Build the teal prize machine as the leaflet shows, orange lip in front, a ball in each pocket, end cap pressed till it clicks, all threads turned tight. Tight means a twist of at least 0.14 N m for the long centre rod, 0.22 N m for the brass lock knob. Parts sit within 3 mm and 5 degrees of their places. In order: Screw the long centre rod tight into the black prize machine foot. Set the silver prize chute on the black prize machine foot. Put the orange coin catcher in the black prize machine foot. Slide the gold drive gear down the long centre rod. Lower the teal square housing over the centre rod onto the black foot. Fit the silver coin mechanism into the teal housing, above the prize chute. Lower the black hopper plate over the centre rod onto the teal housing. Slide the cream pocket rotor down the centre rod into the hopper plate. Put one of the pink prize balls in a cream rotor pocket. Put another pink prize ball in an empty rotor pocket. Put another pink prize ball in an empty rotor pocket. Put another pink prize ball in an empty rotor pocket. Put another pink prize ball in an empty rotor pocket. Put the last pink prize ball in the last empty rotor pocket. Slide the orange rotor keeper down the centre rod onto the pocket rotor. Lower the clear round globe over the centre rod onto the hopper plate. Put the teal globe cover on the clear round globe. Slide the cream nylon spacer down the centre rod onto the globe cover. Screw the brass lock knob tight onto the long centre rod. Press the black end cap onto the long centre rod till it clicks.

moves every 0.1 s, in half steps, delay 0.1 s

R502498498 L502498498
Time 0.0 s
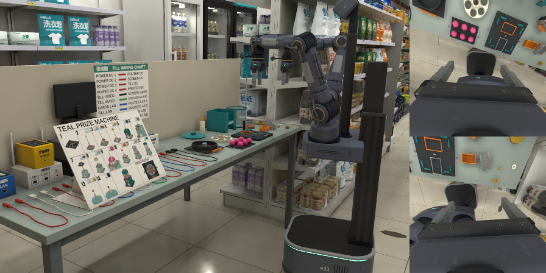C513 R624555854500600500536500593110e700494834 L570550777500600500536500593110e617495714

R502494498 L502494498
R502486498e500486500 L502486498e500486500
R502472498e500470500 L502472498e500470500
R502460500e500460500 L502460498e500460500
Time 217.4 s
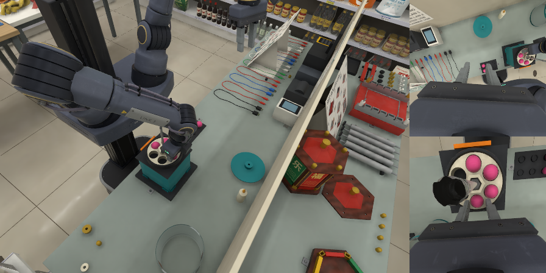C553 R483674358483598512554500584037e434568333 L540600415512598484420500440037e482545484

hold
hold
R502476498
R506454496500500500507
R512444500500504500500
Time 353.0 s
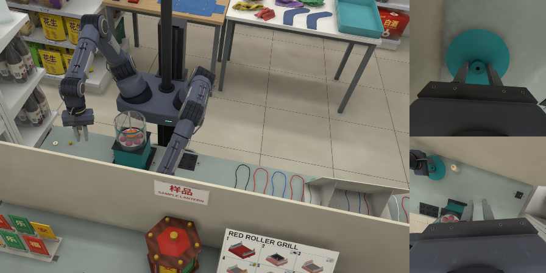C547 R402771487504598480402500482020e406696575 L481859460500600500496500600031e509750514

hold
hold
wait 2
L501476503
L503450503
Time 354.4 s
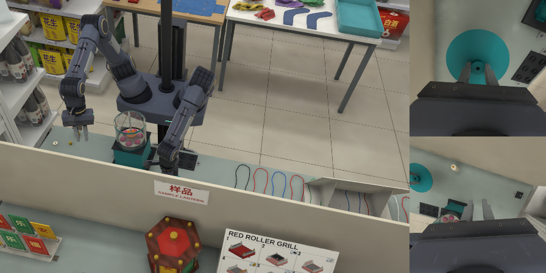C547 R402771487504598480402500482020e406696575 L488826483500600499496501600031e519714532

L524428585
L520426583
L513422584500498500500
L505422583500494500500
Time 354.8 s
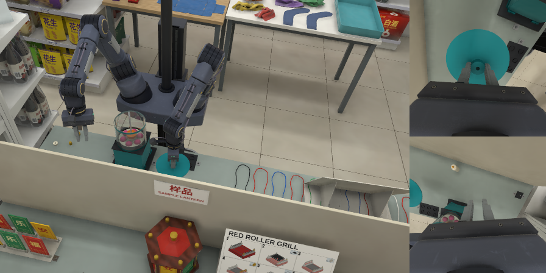C547 R402771487504598480402500482020e406696575 L492810501500600499496501600031e527699549

L491418579503490499500
L481416574503484499500
L468416567500482500500
L457416562500482500500
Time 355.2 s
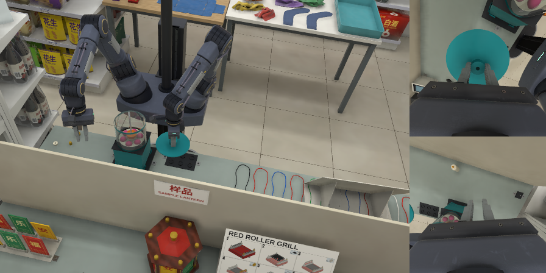C547 R402771487504598480402500482020e406696575 L489793517500600499486501599031e533692566

L445416557502482501500
L435418548502480501500
L428424540500482500500
L423426536500482500500
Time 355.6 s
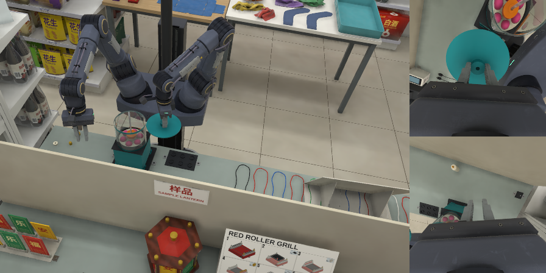C547 R402771487504598480402500482020e406696575 L475776527500600499472501596031e533690573

L416428533500482500500
L415430528500482500500
L414434528502482501500
L413440530502482501500
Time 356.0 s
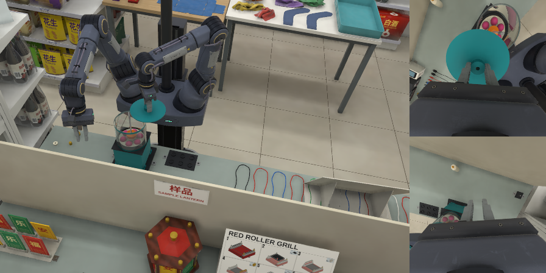C547 R402771487504598480402500482020e406696575 L457761533500600500459500591031e524689572

L415452530500484500500
L423472527499484502500
L445510520499486502500
L469546511499488502500
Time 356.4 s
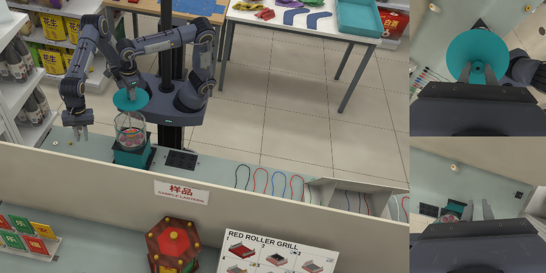C547 R401771487504598480402500482020e406696575 L441756538500600500448500586031e512690570

L489564504500490500500
L499564502500492500500
L504552502
L503538503499498502500
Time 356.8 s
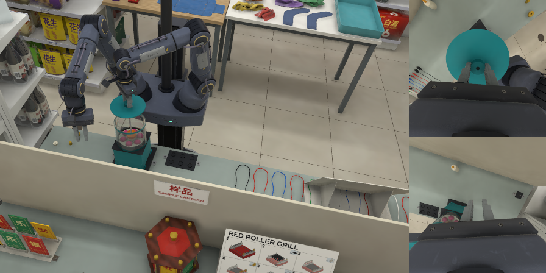C547 R401771487504598480402500482020e406696575 L439769539500600500444500583031e509691568

L503522503
hold
hold
hold
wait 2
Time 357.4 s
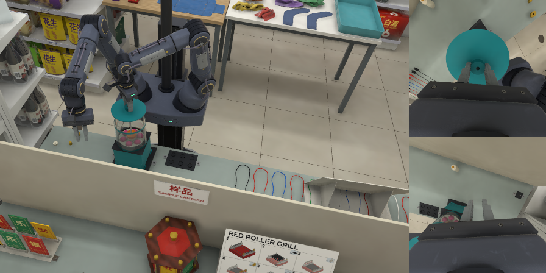C547 R401771487504598480402500482020e406696575 L439772539500600499443500582031e509691568

hold
L499504502501500498500e490500502
L499512502e487502501
L499518502
L502520501
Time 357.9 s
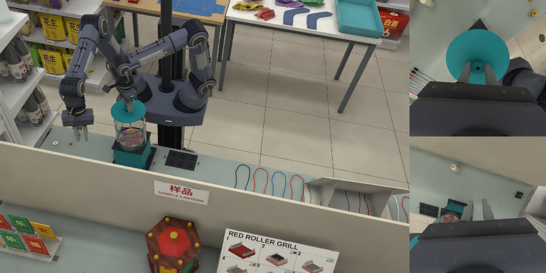C547 R401771487504598480402500482020e406696575 L439775539501600500443500582031e507692568

L504520502
L504520502
L501512503
hold
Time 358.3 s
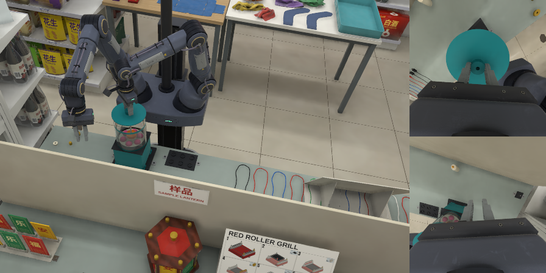C547 R401771487504598480402500482020e406696575 L439779539501600500443500582031e506692567

L501498503
hold
L501502503
L501518503
L502536501
L502540501
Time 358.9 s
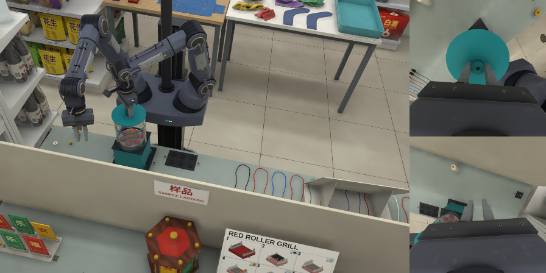C547 R402771487504598480402500482020e406696575 L439782539501600500443500582031e505693566

L501538503
L501530503
L501520503
L501510503
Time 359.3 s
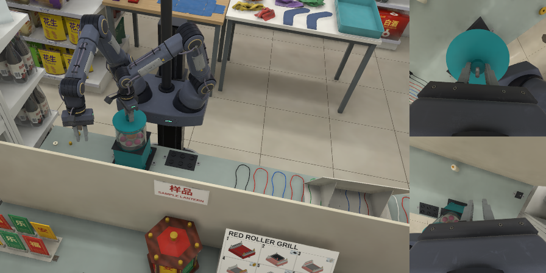C547 R401771487504598480402500482020e406696575 L439790539501600500443500582031e502694565

hold
L502500501
hold
L502500501500500500517
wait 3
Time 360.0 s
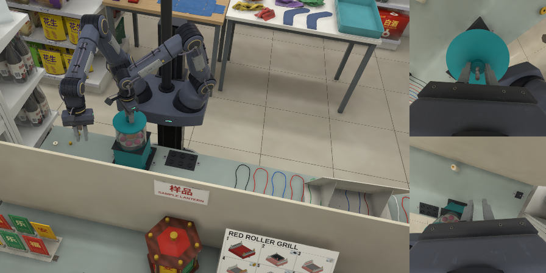C547 R401771487504598480402500482020e406696575 L439791539500600500443500582031e502694564

hold
L501500503
hold
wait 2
R488514517500498500522 L502478501
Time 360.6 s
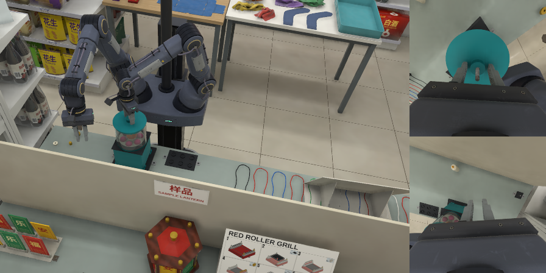C547 R401771487504598480402500482020e406696575 L439791539500600500443500582048e502694564

R472530534502496501500 L502456501
R456544551504494502500 L501442503499498502500
R445556561504492502500 L501434503497494501500
R442562567504492502500 L502422501497488503500
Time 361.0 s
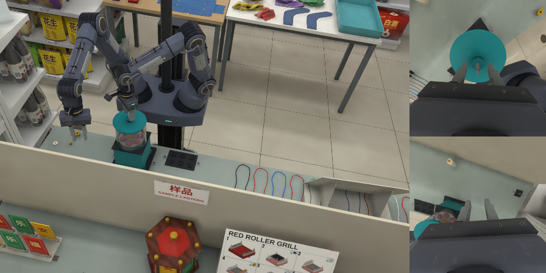C547 R394779495504598482402500478042e401695580 L439781539500600500442500582048e506692567

R439564569505490502500 L508416497495482507500
R440562568506490501500 L528432491494480508500
R440564568506490501500 L550454485495482507500
R439564569505490502500 L571480477493480506500
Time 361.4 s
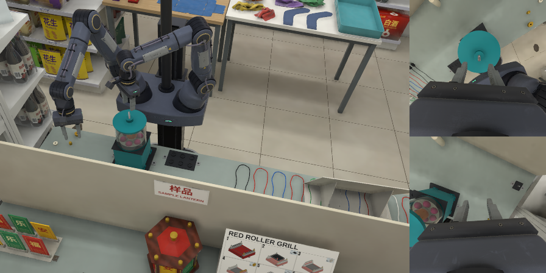C547 R381793509504599486404500471042e395695583 L443766537495600496432500574048e516689572

R442562568505490502500 L586500472492478508500
R441564570505492502500 L594512469492476508500
R440564568505492502500 L594518469490476507500
R440564568504490502500 L591520472491478505500
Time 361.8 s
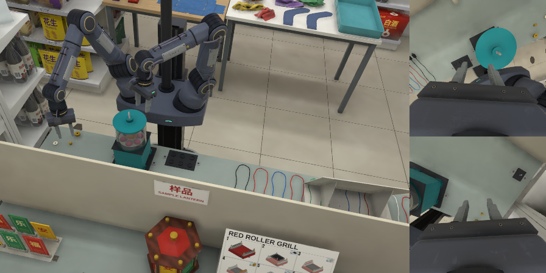C547 R367807524504599490407500465042e389698583 L461767531491599489421500561048e532688578

R440562568503490503500 L581518474491480505500
R437564569505492504500 L565514481494484504500
R440566568505492502500 L545508487495490502500
R441564566505490502500 L520504494
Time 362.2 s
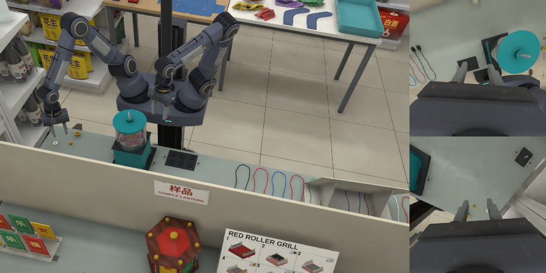C547 R354822538503600494409500458042e380703581 L476770526489598483414500550048e541689583

R438566567505490504500 L507502499500498500500
R439568565505490504500
R444568563503490503500
R456568551503492503500e455548487 L501498503
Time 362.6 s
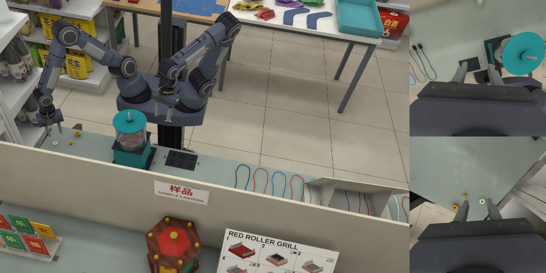C547 R340837551501600498413500451042e369712580 L478771525490598482413500549048e541689583

R468568538503494503500
R485560520504496502500
R494544508502498501500
R502522501
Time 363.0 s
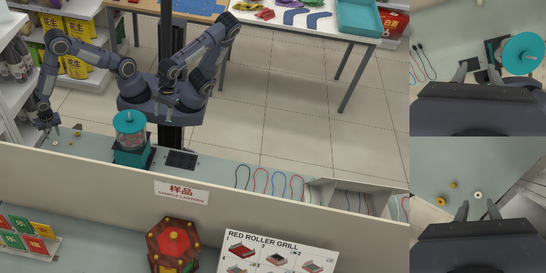C547 R334851558501600500415500448042e362722576 L478771525490598482413500549048e541689583

hold
hold
hold
hold
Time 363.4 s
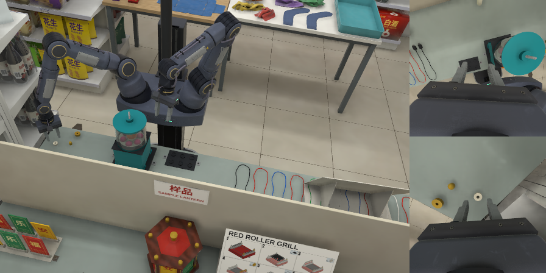C547 R334852558500600500415500447042e362722576 L478771525490598482413500549048e541689583

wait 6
R502512501
R502526501
R502536501
R502536501500498500500
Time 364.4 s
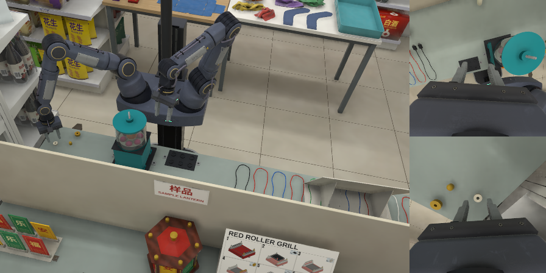C547 R334856558500600500415500447042e360726574 L478771525490598482413500549048e541689583

R502532501
R501522503
hold
R502502501
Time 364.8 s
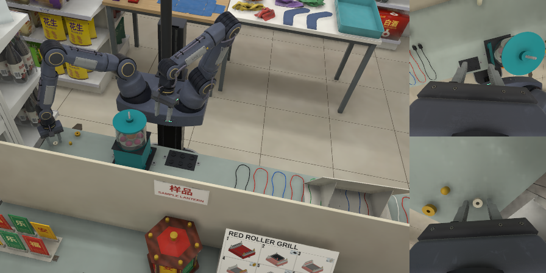C547 R334863558500600500415500447042e358731573 L478771525490598482413500549048e541689583

hold
R502498501499500502460
R502496501499500502460
R502498501500500500460
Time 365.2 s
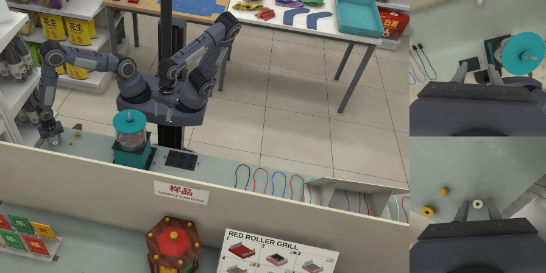C547 R334863558500600499415499447042e358731573 L478771525490598482413500549048e541689583

hold
R501498503500500500469
hold
hold
hold
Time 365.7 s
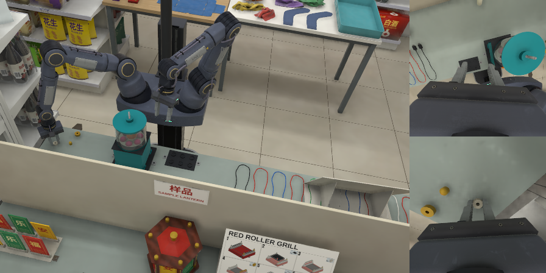C547 R334863558500600500415500447022e358731573 L478771525490598482413500549048e541689583

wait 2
R502476501
R504452500
R513436499500494500500
R527430499500486500500
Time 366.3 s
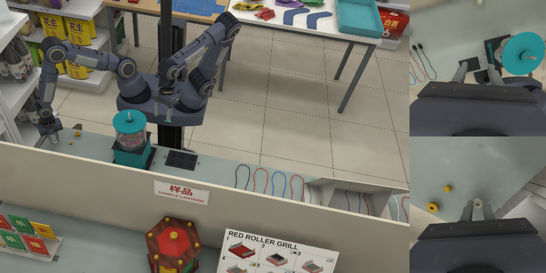C547 R335855558500600500416500445022e361724575 L478771525490598482413500549048e541689583

R547426492500480500500
R567424488500478500500
R575426487502478501500
R580428487503478499500
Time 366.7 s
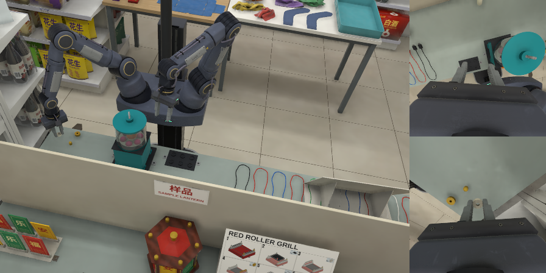C547 R348839555499600500426499433022e373709579 L478771525490598482413500549048e541689583

R583428486501476498500
R582430488500476500500
R582430488500478500500
R583430486501478498500
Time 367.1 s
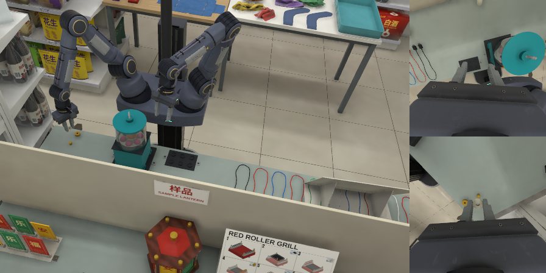C547 R365823552499600500439499421022e385698588 L478771525490598482413500549048e541689583

R583432486501478498500
R583432486500476500500
R582432488500476500500
R581432485501478498500
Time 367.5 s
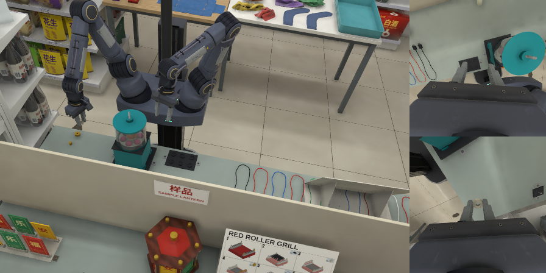C547 R383809549499600500453499412022e392692601 L478771525490598482413500549048e541689583

R583432486501478498500
R583434486501478498500
R583432486500476500500
R583434486500476500500
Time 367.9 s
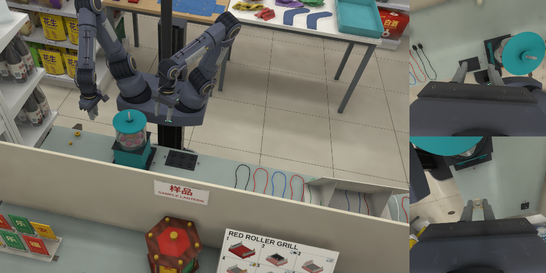C547 R401794546499600500469500405022e394691610 L478771525490598482413500549048e541689583

R584434487501478498500
R584434487501478498500
R583434484501476498500
R585434485501476498500
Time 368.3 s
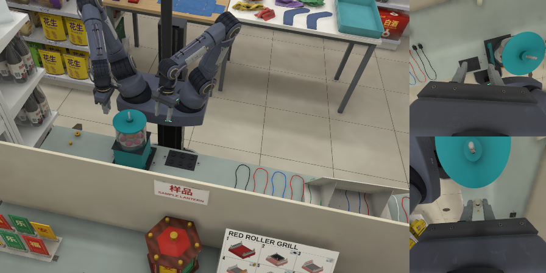C547 R419780542499600500486500401022e394691610 L478771525490598482413500549048e541689583

R584436487500478500500
R583442486498478499500
R570458489500482500500
R553478493501486498500
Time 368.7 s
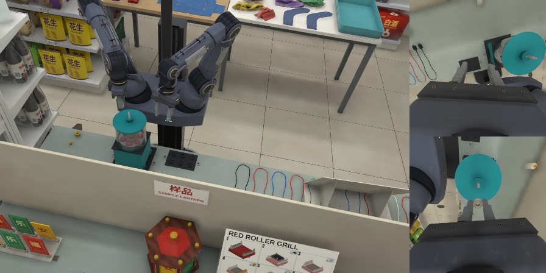C547 R435768539499600500502500400022e397690605 L478771525490598482413500549048e541689583

R532508497501490498500
R512534499498492499500
R502542501
R501536503
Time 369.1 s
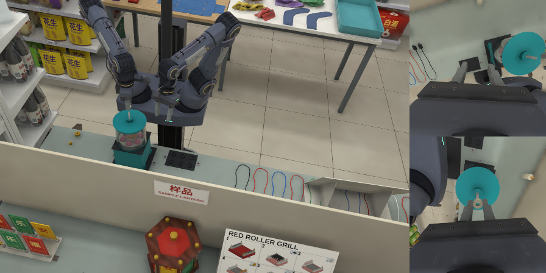C547 R440773539500600500508500400022e399690601 L478771525490598482413500549048e541689583

R501520503
hold
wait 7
R498500504
hold
